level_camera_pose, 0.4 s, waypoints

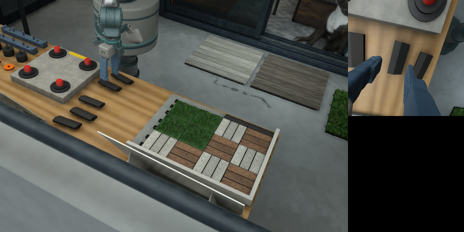R -181 848 1152, 0 100 0, 54 0 84, 53. Base. Camera 919, 6 68 73, 100 -8 0
R455712538500600500554500584053 B500500500

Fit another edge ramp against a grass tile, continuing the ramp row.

R455712537500600500554500584053 B501491500
